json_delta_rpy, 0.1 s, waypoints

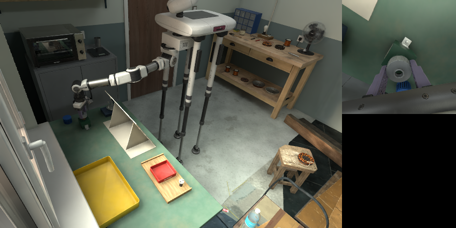R 922 -82 100, 0 0 -100, 74 68 0, 46. Base. Camera 1295 1166 1039, -56 -57 -59, -75 65 9

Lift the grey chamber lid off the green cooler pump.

{"arm": {"position": {"x": -9.8, "y": -11.4, "z": 25.0}, "rotation": {"roll": -0.4, "pitch": 0.4, "yaw": -21.9}, "grip": 0.31}, "base": {"forward": -0.1, "left": 0.0, "turn_left": 0.0}}
